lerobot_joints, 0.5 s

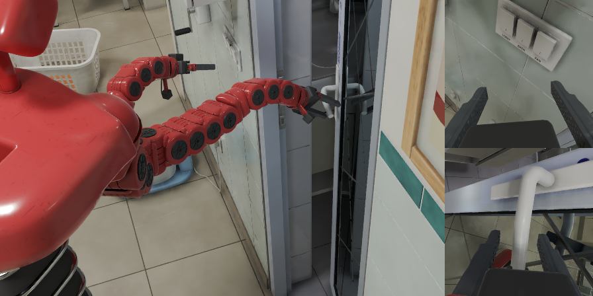R joints -20 24 18 3 -9 -14 -44, 852 -367 1069, 63 -41 -66, 33 -62 71, 47. L joints 23 12 -28 18 -28 -20 -1, 821 53 1137, 84 -20 -51, -5 -96 29, 80. Torso joints 839. Camera -573 -893 2352, 61 40 -68, 47 -88 -9
{"right_j1.pos": -19.6, "right_j2.pos": 24.1, "right_j3.pos": 18.4, "right_j4.pos": 3.0, "right_j5.pos": -8.9, "right_j6.pos": -13.7, "right_j7.pos": -44.1, "right_grip.pos": 58, "left_j1.pos": 23.2, "left_j2.pos": 12.4, "left_j3.pos": -28.2, "left_j4.pos": 18.0, "left_j5.pos": -27.7, "left_j6.pos": -19.9, "left_j7.pos": -1.2, "left_grip.pos": 99, "t1.pos": 839.3}

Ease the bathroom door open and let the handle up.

{"right_j1.pos": -31.7, "right_j2.pos": 18.4, "right_j3.pos": 26.9, "right_j4.pos": 9.8, "right_j5.pos": 7.1, "right_j6.pos": -20.0, "right_j7.pos": -42.0, "right_grip.pos": 80, "left_j1.pos": 23.1, "left_j2.pos": 12.3, "left_j3.pos": -28.2, "left_j4.pos": 18.1, "left_j5.pos": -27.7, "left_j6.pos": -19.9, "left_j7.pos": -1.5, "left_grip.pos": 99, "t1.pos": 840.1}
